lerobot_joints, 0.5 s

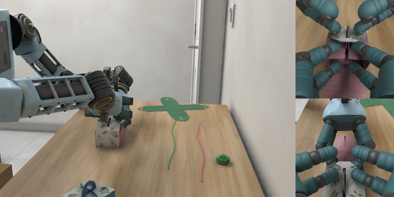R joints 76 44 -89 104 -53 39 -150, 446 31 938, -5 86 -50, 100 6 0, 16, tips 19 -16 109, 19 16 109, -19 16 109, -19 -16 109. L joints 18 34 -27 107 -88 66 -147, 448 32 894, 7 -90 -42, -100 -8 0, 14, tips 19 17 131, 19 -13 130, -19 -13 130, -19 13 130. Torso joints 654. Base. Camera 657 -867 1237, -11 96 -27, 99 12 1
{"right_j1.pos": 75.8, "right_j2.pos": 44.2, "right_j3.pos": -89.2, "right_j4.pos": 103.6, "right_j5.pos": -53.3, "right_j6.pos": 39.3, "right_j7.pos": -149.7, "right_grip.pos": 14, "right_thumb_x.pos": 18.5, "right_thumb_y.pos": -15.9, "right_thumb_z.pos": 108.8, "right_index_x.pos": 18.6, "right_index_y.pos": 16.1, "right_index_z.pos": 109.0, "right_middle_x.pos": -18.6, "right_middle_y.pos": 15.9, "right_middle_z.pos": 109.0, "right_ring_x.pos": -18.6, "right_ring_y.pos": -16.1, "right_ring_z.pos": 108.8, "left_j1.pos": 18.3, "left_j2.pos": 33.5, "left_j3.pos": -26.6, "left_j4.pos": 106.9, "left_j5.pos": -88.4, "left_j6.pos": 65.7, "left_j7.pos": -147.1, "left_grip.pos": 13, "left_thumb_x.pos": 18.7, "left_thumb_y.pos": 17.2, "left_thumb_z.pos": 130.8, "left_index_x.pos": 18.6, "left_index_y.pos": -13.2, "left_index_z.pos": 130.2, "left_middle_x.pos": -18.6, "left_middle_y.pos": -13.2, "left_middle_z.pos": 130.2, "left_ring_x.pos": -18.6, "left_ring_y.pos": 13.2, "left_ring_z.pos": 130.5, "t1.pos": 653.9, "forward.pos": 0.0, "left.pos": 0.0, "turn_left.pos": 0.0}

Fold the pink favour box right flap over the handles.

{"right_j1.pos": 74.8, "right_j2.pos": 43.0, "right_j3.pos": -89.6, "right_j4.pos": 102.7, "right_j5.pos": -54.0, "right_j6.pos": 38.3, "right_j7.pos": -150.0, "right_grip.pos": 14, "right_thumb_x.pos": 18.5, "right_thumb_y.pos": -16.3, "right_thumb_z.pos": 108.9, "right_index_x.pos": 18.6, "right_index_y.pos": 16.3, "right_index_z.pos": 109.1, "right_middle_x.pos": -18.6, "right_middle_y.pos": 16.7, "right_middle_z.pos": 108.9, "right_ring_x.pos": -18.6, "right_ring_y.pos": -16.3, "right_ring_z.pos": 108.7, "left_j1.pos": 10.2, "left_j2.pos": 44.4, "left_j3.pos": -16.4, "left_j4.pos": 112.5, "left_j5.pos": -83.8, "left_j6.pos": 65.1, "left_j7.pos": -146.1, "left_grip.pos": 14, "left_thumb_x.pos": 18.7, "left_thumb_y.pos": 16.5, "left_thumb_z.pos": 131.3, "left_index_x.pos": 18.6, "left_index_y.pos": -16.6, "left_index_z.pos": 131.2, "left_middle_x.pos": -18.6, "left_middle_y.pos": -15.6, "left_middle_z.pos": 131.2, "left_ring_x.pos": -18.6, "left_ring_y.pos": 15.8, "left_ring_z.pos": 130.9, "t1.pos": 653.9, "forward.pos": -0.1, "left.pos": 0.0, "turn_left.pos": 0.0}
